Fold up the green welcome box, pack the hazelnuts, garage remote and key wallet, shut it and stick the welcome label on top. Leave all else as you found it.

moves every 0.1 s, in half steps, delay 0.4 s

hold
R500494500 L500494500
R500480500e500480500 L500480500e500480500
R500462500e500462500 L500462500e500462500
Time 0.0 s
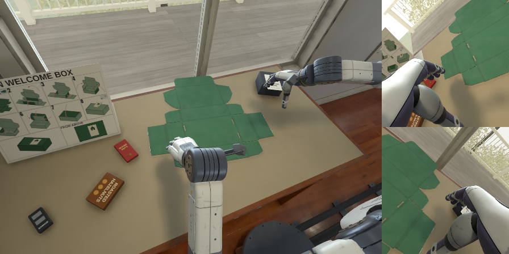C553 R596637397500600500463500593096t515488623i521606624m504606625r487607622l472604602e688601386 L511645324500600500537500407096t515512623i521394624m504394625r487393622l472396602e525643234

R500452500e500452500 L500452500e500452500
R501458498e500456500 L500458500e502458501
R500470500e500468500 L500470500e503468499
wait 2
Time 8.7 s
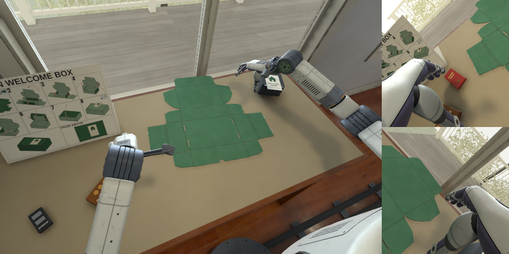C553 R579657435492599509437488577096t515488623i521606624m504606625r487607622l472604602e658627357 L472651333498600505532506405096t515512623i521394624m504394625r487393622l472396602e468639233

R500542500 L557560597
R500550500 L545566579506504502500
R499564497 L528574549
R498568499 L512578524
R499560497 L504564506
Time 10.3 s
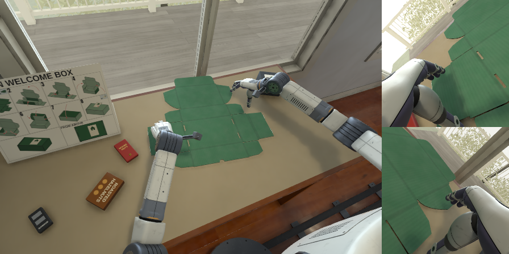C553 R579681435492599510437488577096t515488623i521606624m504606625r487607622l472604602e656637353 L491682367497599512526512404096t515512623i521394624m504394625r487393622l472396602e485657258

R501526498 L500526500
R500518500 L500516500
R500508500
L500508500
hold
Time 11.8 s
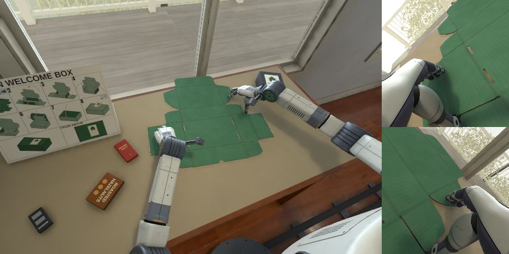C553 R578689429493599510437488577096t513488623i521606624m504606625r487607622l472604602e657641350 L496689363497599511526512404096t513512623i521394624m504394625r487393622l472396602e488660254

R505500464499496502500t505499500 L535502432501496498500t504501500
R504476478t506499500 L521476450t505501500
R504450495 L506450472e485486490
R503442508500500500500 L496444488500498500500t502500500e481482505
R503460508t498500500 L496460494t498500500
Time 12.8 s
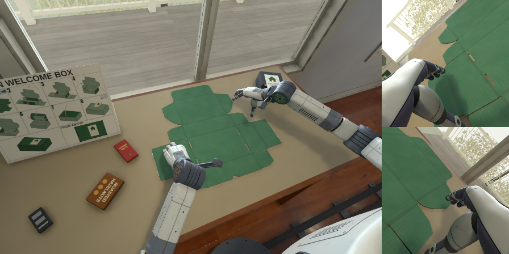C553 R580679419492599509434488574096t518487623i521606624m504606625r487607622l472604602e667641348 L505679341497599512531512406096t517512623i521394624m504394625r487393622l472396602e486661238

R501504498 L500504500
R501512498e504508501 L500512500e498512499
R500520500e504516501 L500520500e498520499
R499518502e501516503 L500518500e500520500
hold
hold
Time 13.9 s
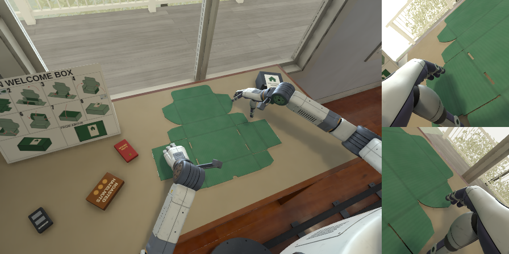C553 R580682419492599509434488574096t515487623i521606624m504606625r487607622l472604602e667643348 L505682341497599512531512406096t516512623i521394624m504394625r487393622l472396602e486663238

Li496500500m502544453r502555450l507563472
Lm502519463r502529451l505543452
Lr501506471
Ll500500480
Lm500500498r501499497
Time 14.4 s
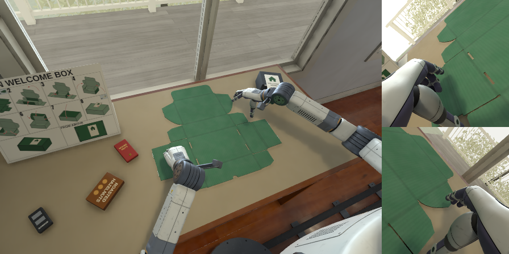C553 R580682419492599509434488574096t515487623i521606624m504606625r487607622l472604602e667643348 L505682341497599512531512406074t515512623i516395624m505451594r489454596l476446602e486663238

Rm500499500 Lm500500499r500500498l501500498
Ri498500500m500485500r500492501l500499501
Ri496500500m500453485r500462496l502480507
Ri495500499m501444465r502437471l505448499
Rm502456453r502445450l507437472
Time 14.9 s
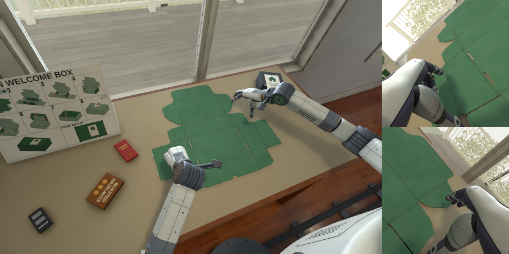C553 R580682419492599509434488574096t515487623i521606624m504606625r487607622l472604602e667643348 L505682341497599512531512406072t515512623i515395624m506456574r490460567l478461560e486663238

Rm502481463r502471450l505457453
Ri499501500r501494471l502484460
Rl500500483
Rr501501497l501500497
R500500500500498500500t500511502i500488502m500500499l501501497 L499500502500502500500t500490501i500515501
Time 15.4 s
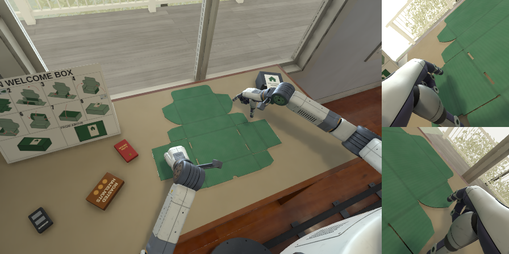C553 R580682419492599509434488574073t515487623i516605623m506545581r490540577l479539580e667643348 L505682341497599512531512406072t515512623i515395624m506456574r490460566l479461560e486663238

R500500500500494500500t500512502 L497500507500506500500t500489501i500517499
R500498500500490500500t500512501i500488501 L495500519500514500500t500487501i500515496
R500498500502484501500t500509498i500488492l500500499 L492498531500522500500t500490497i500513484
R500498500502478501500t500510492i500488488 L491498539500530500500t500489491i501511485
R500498500500474500500t500511486i501488483 L489498545502534501500t501487483i501508488
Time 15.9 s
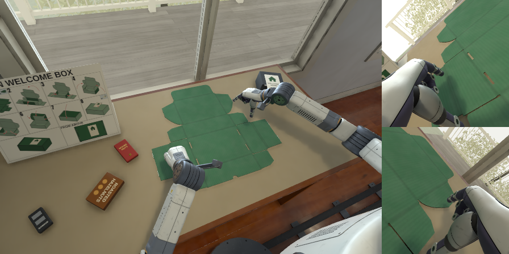C553 R580682419492599509433488573060t515496625i516597625m506544574r490541566l479539561e667642349 L505682341497599512529512405058t516504624i515408625m506456574r490460566l479461560e486663238

R498498499499474502500t500511484i500494490 L488498547502536501500t500490485
R499498497499474502500t500504491i500497494 L488498547502536501500t500494496
R501498498499474502500t500503497i500499500 L487498546501536498500t499492500i501508497m500500498r500499498l500500498
R500496500500474500500t500508499i501493498m500500498r500500498l500500498 L487496544501536498500t500499500i500502500m500501500r500499500l500500499
R500498500500472500500t500503499i500498499m500500499r499500500l500500499 L487496544500536500500t500495497i501506499m500500498r500499499l500500499
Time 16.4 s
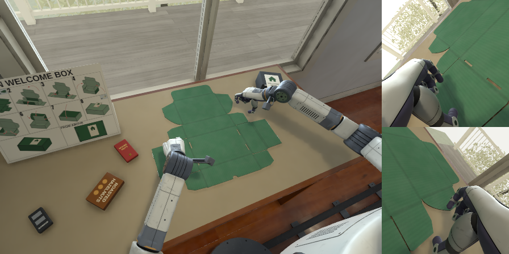C553 R580681419490599508421488560034t516513612i516578609m506544574r491541566l479539560e668640350 L503682351499599512505512401031t517486610i516423608m506456574r490460566l479461560e481658245

R499498497500474500500t501509498i501492497m500500498r500500498l500500498 L489498545502536501500t500503497i499496502m500500501r500500501l500500501
R501500496499474502500t501498498i500503500m500500501r500500501l500500501 L489498545502536501500t500501498i499496501
R501498498499474502500 L488498543503536499500
R503498499500472500500t500496499 L488498543500536500500t500501499
R501496498502474501500 L488498543500536500500
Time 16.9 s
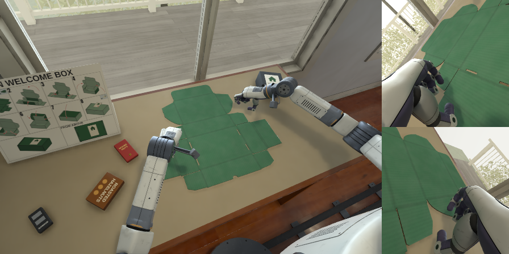C553 R580681418488599505409487540024t516519608i516574607m506544573r490541565l479539559e666639351 L500681362503599512474512404023t516480608i517428607m506457573r490459565l478461559e477652255

R501498498500474500500 L488498543502536501500
R503500497500474500500 L487498540502536501500
R503498497500474500500 L487498540502536501500
R503498497500474500500 L487498540500536500500
R503500499499474502500 L487500540500536500500
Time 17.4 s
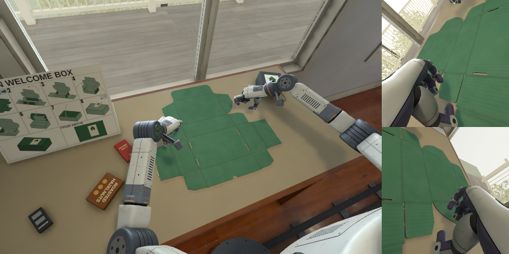C553 R580680418487599503403486519028t516518606i517576607m506544574r490541566l478539560e662638352 L497681373507599511446513417028t516483607i516424608m506456574r490460566l478461560e479648269

R503506499500474500500 L488504538500534500500
R501522498500480500500 L490522531502528501500
R499548497501488498500 L495550518501516503500
R497568497500496496500 L500568506498506506500
R494564498501498492500 L503564503495502509500
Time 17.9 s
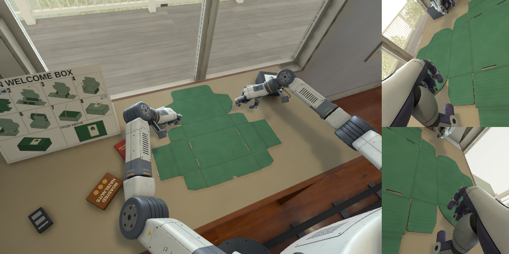C553 R581681417486599500401486497028t516517606i517577607m506544574r490541566l478539560e657636354 L494680382511599508424514437028t516483607i516424608m506456574r490460566l478461560e485640287

R491544496501500492500 L507544505495500509500
R489520496500500494500 L513522505
R487506495 L516506504
R485504494 L516504504
R486498497499500502500 L513498505501500498500
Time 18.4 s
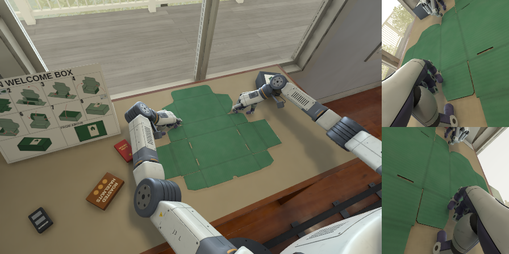C553 R580693416490599499401490491028t516517606i517577607m506544574r490541566l478539560e650639354 L494693385507600505418509443028t516483607i516424608m506456574r490460566l478461560e492638295

R488486498500500506500 L509486504502500494500
R488472498499500508500e515494501 L511472504505500493500t501499500
R487460495499500508500 L513460505505500493500t501497499
R482452491500500506500t501503499 L521454508505500493500
R471450487t501504498 L528450511t502496498
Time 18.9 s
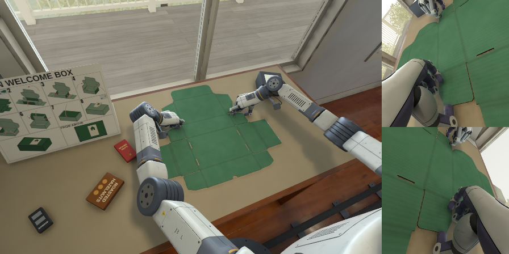C553 R578693416491600499401491491030t516516607i517577607m506544574r490541566l478539560e649639354 L497693386507600506419509443030t515485607i516424608m506456574r490460566l478461560e492639295

R459452484 L539452515t502495498
R449458483t503505498 L552456520t502495497
R441470480498500506500 L560470523501500496500t502495498e509496510
R440488479498500512500 L562488524504500491500
R443504480497500520500 L556506522509500482500
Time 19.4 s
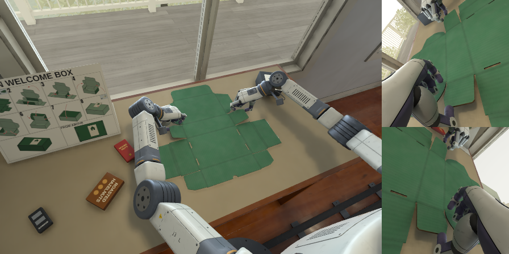C553 R574681414487599500401487491029t515516607i517577607m506544574r490541566l478539560e652636355 L500682387510599508419513443029t515484607i516424608m506456574r490460566l478461560e491638294

R449518483496500528500 L550518519516500474500
R454528485495500536500t501497501 L545526517520500469500t501502501
R456520485496500539500 L539516515523500468500t500502501
R462520481497500535500t500498501 L539518511520500471500t500503501
R460530480498502527500 L541530511515500478500
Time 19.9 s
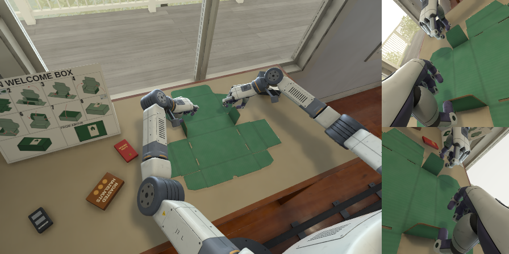C553 R561677409476597498403476491025t517520605i517577607m506544574r490541566l478539560e648638354 L514677392520597514421525445024t517479605i516424608m506456574r490460566l478461560e494640295

R465538486499502519500t500498501 L537540514510500485500
R469540492 L529540513t499502501
R488520498499500502500t499499500 L513520505
R515480506500500496500 L485480494499498504500t499501500
R538448512501500492500e542476518 L463448486495498507500
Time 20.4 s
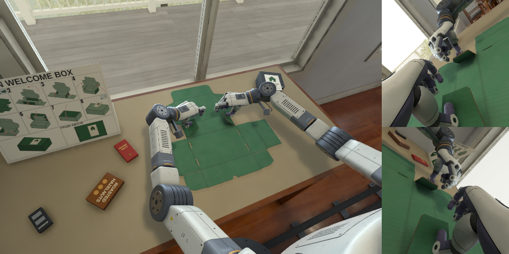C553 R550683405451587496413451492027t517518606i517577607m506544574r490541566l478539560e642648348 L525683396540587528428549450027t517482606i516424608m506456574r490460566l478461560e501648295

R549436519502500488500t499500500 L449436483494500510500
R551440517501500485500 L449440483491502514500
R549448519501500481500 L451448483490500515500t500499500
R543458516500500483500 L458458486491500514500
R530470511501500487500 L470470489492500510500
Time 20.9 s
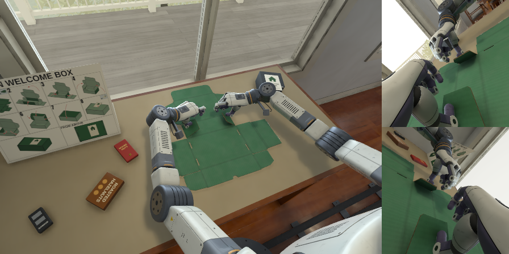C553 R554678407454589496411454492028t516517607i517577607m506544574r490541566l478539560e646645350 L521678395537589527427546449028t516483607i516424608m506456574r490460566l478461560e498646293

R517482506501500492500 L483482494495500507500
R507492503 L493494497497500503500
hold
hold
hold
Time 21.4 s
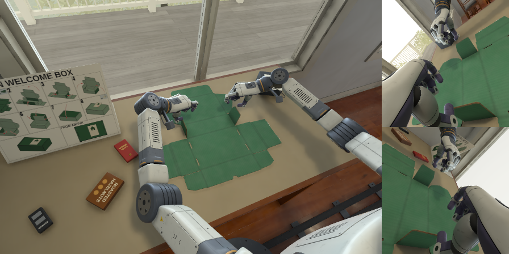C553 R563669410465594497407465492028t516517607i517577607m506544574r490541566l478539560e652639354 L511669391528594520423535446027t516482607i516424608m506456574r490460566l478461560e491641292

R507500492499498497500 L500498489499502502500
R518500481500496496500 L497498473499502504500
R535500464501494492500 L494498448495504507500e467512457
R550498448502492490500 L494498427494508510500
R561498436501492485500 L494500410491510512500
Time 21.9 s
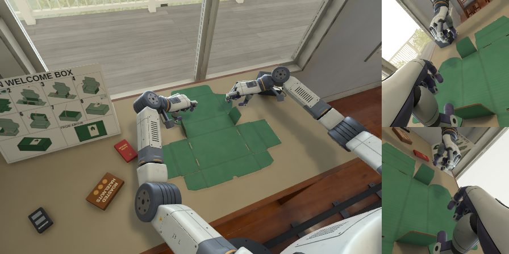C553 R564669410466594497406466491028t516517607i517577607m506544574r490541566l478539560e653638354 L511669391527594519423534446027t516482607i516424608m506456574r490460566l478461560e491641292

R565504431501492485500 L496504404491508512500
R562512427501492487500e581500473 L498512405492506510500
R560518427500494489500 L501518404495506509500
R555526425501496492500 L506528406495504507500
R554532422500498494500 L510532407496502505500
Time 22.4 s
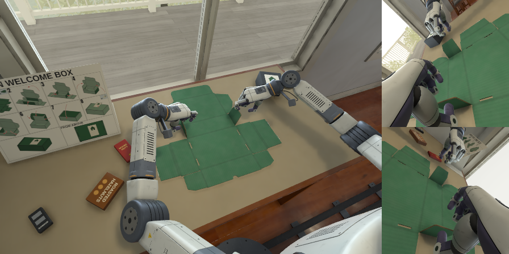C553 R577669397476597497404476485028t516517607i517577607m506544574r490541566l478539560e668640350 L509669373520597513417524449027t516482607i516424608m506456574r490460566l478461560e482644278

R549536422500500494500 L512536408496500505500
R549538422 L512538408
R546540424500500496500 L511540410497500503500
R544544429500498496500 L511544416495500502500
R531556448500498494500 L510554442496500505500
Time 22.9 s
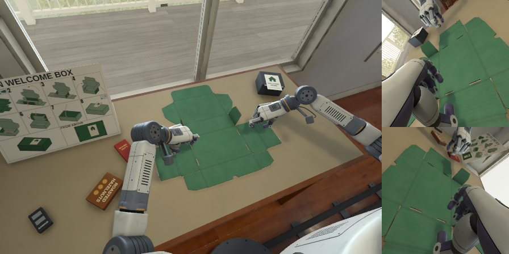C553 R591675379483599498403483483028t516517607i517577607m506544574r490541566l478539560e687640340 L511675349514599509415517450027t516482607i516424608m506456574r490460566l478461560e475649257

R515564472500500494500 L508564469496502505500
R502562490500500494500 L507562492496502505500
R495548496501500492500 L506550500495500507500
R489528496 L509526504
R487510495501500496500 L513510505499500504500
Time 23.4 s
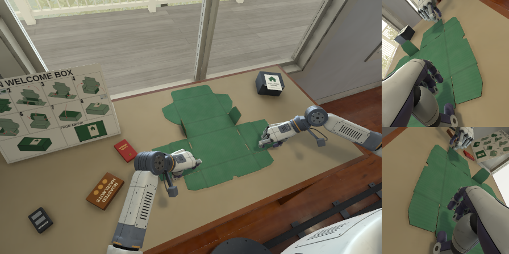C553 R600688364487599498402487482028t516517607i517577607m506544574r490541566l478539560e699640331 L513687332510599507414513450027t516482607i516424608m506456574r490460566l478461560e474651240

R485504494t501500500e490500509 L517504506
R482502495 L516502508
R486492497499500504500 L511492504501500496500
R490478494497500507500t501501500 L509478504503500493500
R490466494496500509500 L511466504504500491500t500499499
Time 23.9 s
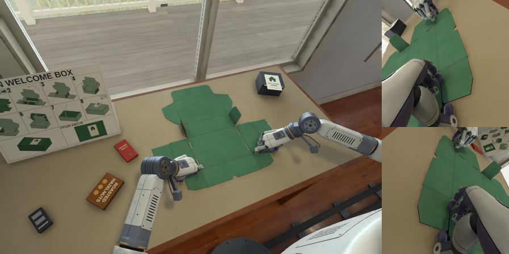C553 R598694363492600499402492482028t515517607i517577607m506544574r490541566l478539560e696642331 L516694333507600505414508450027t516482606i516424608m506456574r490460566l478461560e475653242

R485458494499500508500t501504498 L515456506503500493500
R476452491500500506500 L525454507t500497498
R465450486t500505497 L534452511501500496500t501496498
R453454482t500506497 L547456516t501495498
R444462478 L557462520501500496500t501494498
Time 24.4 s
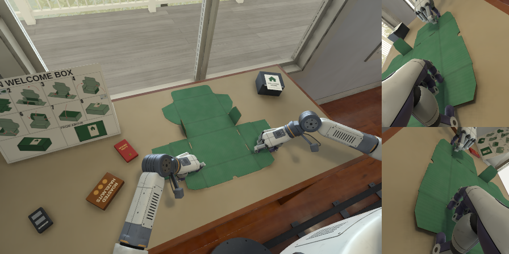C553 R596688362488599498402488482031t516514608i517577607m506544574r490541566l478539560e696641332 L517688333510599506414512450031t516486608i516424608m506456574r490460566l478461560e475652242

R440480477496500509500t500505498 L560480521503500493500t501494498
R440498479494500517500 L560498523506500485500t502496498
R447514482493500525500 L556514522512502475500
R450524485492498533500t501497501 L549524519517502468500
R456522487492500538500t501497501 L543528516518500464500t501504502
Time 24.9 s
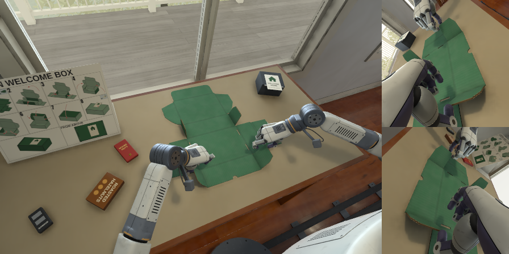C553 R586676358485599499403485482024t516521605i517577607m506544574r490541566l478539560e691641336 L527676337512599508415514450026t515481606i516424608m506456574r490460566l478461560e476652249

R459516484494500538500t500497501 L540518513519498467500t500503501
R462524483495500530500t500497501 L541526511514500473500t500503501
R461536485496500522500t500497501 L539536515512500481500t500503501
R467540492498502512500 L533540515506500490500
R479534494 L522532509
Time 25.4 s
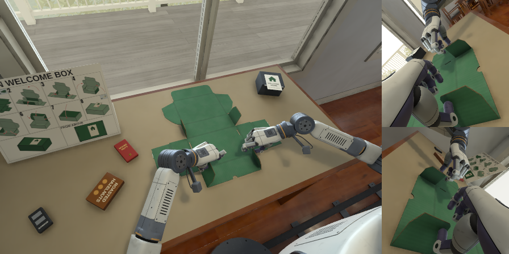C553 R574679354460592493410460483026t517520606i517577607m506544574r490541566l478539560e688651331 L539679341535592520421540454025t517480606i516424608m506456574r490460566l478461560e484661246

R504496501501500498500 L497496497499500502500t499501500
R529460509502500494500 L470460489498500506500
R547438518504500491500 L453438484495500509500
R551440517503500486500 L449438483493500512500
R549444519502500484500 L451444483490500515500t500499500
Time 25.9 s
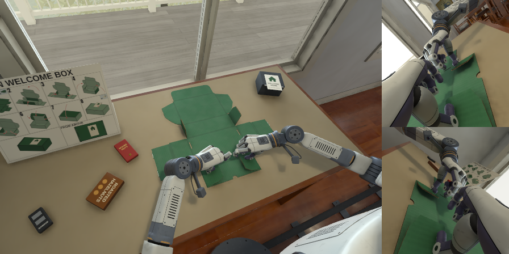C553 R568686352452587491414451485028t516517607i517577607m506544574r490541566l478539560e684657327 L546686344542587525425549456028t517483607i516424608m506456574r490460566l478461560e490666245

R545452517503500482500t500501500 L454452485490500515500
R535466514501500485500 L466466489493500512500
R522480509500500489500 L478478491495500509500
R511490504 L489490496
R504496501
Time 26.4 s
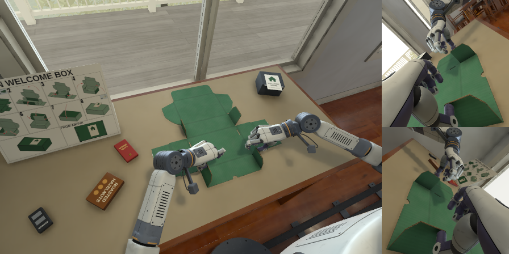C553 R579672356462592494409461484028t516517607i517577607m506544574r490541566l478539560e692646332 L534672339533592519420538453028t516483607i516424608m506456574r490460566l478461560e479657245

hold
hold
R509502510501500496500 L486502503499500502500
R519504524503500493500 L470504506498498506500
R538506547502502488500 L440506511494496510500
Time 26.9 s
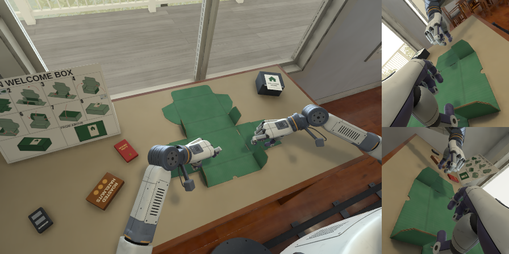C553 R583669357466594494408466484027t516518607i517577607m506544574r490541566l478539560e694643333 L531669338529594517419534452028t516483607i516424608m506456574r490460566l478461560e477654245

R552508565502504484500e510472512 L419508516491496514500
R564516578503506482500 L400514520490496515500
R564522580502506484500 L398522521492496514500
R564532580501506487500 L399532523493494512500
R562538584502506490500 L399538523494494510500
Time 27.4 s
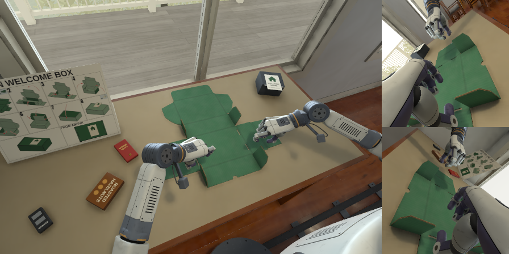C553 R590670365473596496405473484027t516518607i517577607m506544574r490541566l478539560e695640334 L520670340523596514418527450028t516483607i516424608m506456574r490460566l478461560e474651247

R560542583501506492500 L401542524495494509500
R555544579503506493500 L405544524497494507500
R542558559502504488500 L430558520495496509500
R524570537503502486500 L456572513493498512500
R508568514502502488500 L486568508494500510500
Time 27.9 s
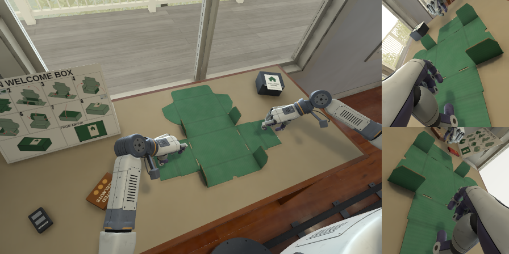C553 R605678386483599498402483489027t516518607i517577607m506544574r490541566l478539560e695637336 L495678345514599509418516445028t516483607i516424608m506456574r490460566l478461560e472647251

R497554503 L500552504
R491530495501500498500 L512530502
R487512495 L514512503
R485504494 L516504504e498498499
R484502496 L515502506
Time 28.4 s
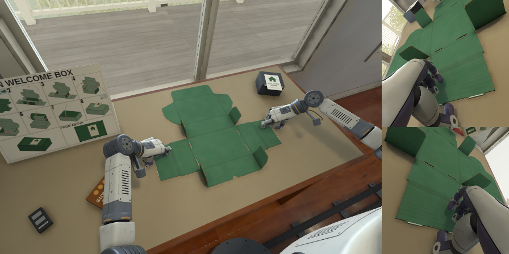C553 R611693395491600499401491491027t516518607i517577607m506544574r490541566l478539560e690641337 L484693348507600505418509443028t516483607i516424608m506456574r490460566l478461560e474648256

R489492496498500506500t500499500 L511492504504500495500
R491478496498500512500 L509478504506500490500
R491464496498500516500t500501499e512492496 L509464504509500486500
R487454495499500519500 L514454503510500485500t501497498
R480450490499500519500t501503498 L521450506511500483500
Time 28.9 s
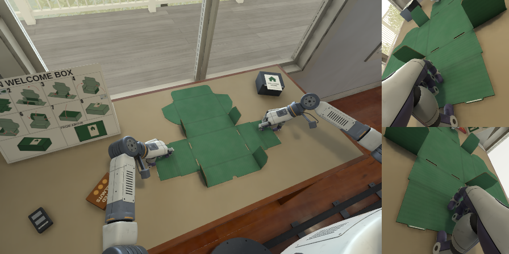C553 R609693394491600500401491491029t516516607i517577607m506544574r490541566l478539560e689642338 L487693349507600506418509443029t516484607i516424608m506456574r490460566l478461560e474648256

R471450487497500520500t501504498 L531450510511500483500
R461452485497500520500t502505498 L540452513511500483500t502496498
R453458482497500520500 L547460516510500485500
R453470482498500516500t502504498 L546472515508500486500t501496498
R468488488498500512500 L532488510504500489500t501498499
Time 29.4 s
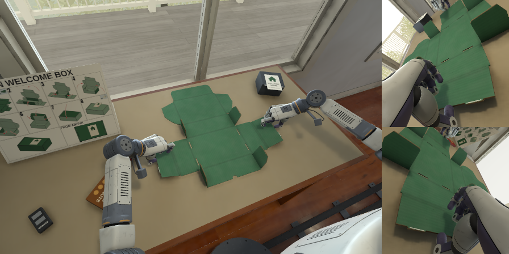C553 R606683393477597499403477491030t515515607i517577607m506544574r490541566l478539560e692640337 L489682350518597514420523444030t516485607i516424608m506456574r490460566l478461560e474648254

R507508503 L493508497503500493500
R544528515t501499500 L456528485
R559554520t501498501 L441554480t501502501
R550568519t500498501 L449568483t500502501
R521566508t499498501 L479566492t499502501
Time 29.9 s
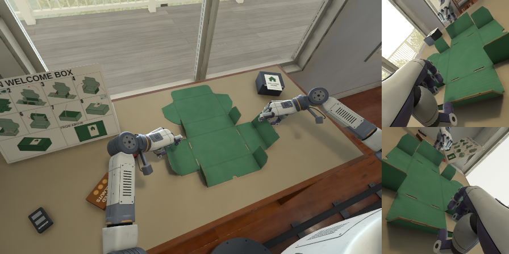C553 R600675390467594498406466491025t516521605i517577607m506544574r490541566l478539560e691642336 L496675352527594519423533446025t516480605i516424608m506456574r490460566l478461560e475649254

R493548497 L507548503
R472516489500498504500e489510500 L529516509501500496500
R470488489500498511500e496504500 L531488510505500491500t500501500
R473464487498498516500 L529464509509502486500
R478452490497498518500 L525452507512502485500
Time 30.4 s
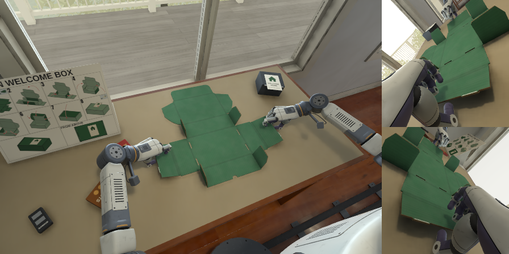C553 R608689393466594497406466492027t517518606i517577607m506544574r490541566l478539560e691646333 L488689349528594520423534446027t516482606i516424608m506456574r490460566l478461560e477652252

R478446491498498521500 L523444507513502483500
R474442490498498523500 L527442508512502481500
R469442486498500523500 L531442510512502481500
R463440486497500520500t500499500 L536442512511500483500e504504501
R455442483498500516500 L544442515509500486500
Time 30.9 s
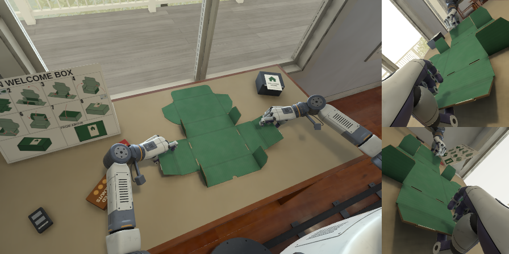C553 R601681391454589495412454490028t516518606i517577607m506544574r490541566l478539560e690647332 L495681352537589527426546450028t516483606i516424608m506456574r490460566l478461560e478654252

R448444480499500513500 L553446518506500490500t500499500
R440452477499500508500 L562452522505500491500
R434458477500500506500t500501500e481500516 L568458524
R428466475e476498519 L574466526
R425476473 L575476527
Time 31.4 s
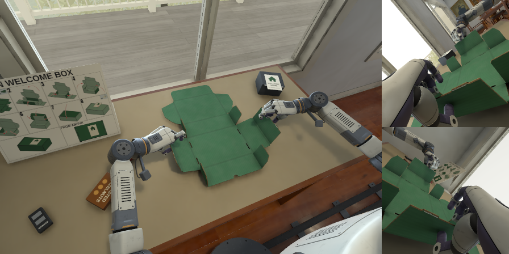C553 R591666387441581494420441491029t516517607i517577607m506544574r490541566l478539560e689648332 L505667355549581533433559455028t516483607i516424608m506456574r490460566l478461560e480655253

R421488472499500497500 L579488528499500502500
R425498473500500496500 L575500529499500504500
R440502479501500496500 L560502523499500504500
R466504487502500494500 L534502513497500503500
R519502505502496484500t500501499 L481500493491504512500
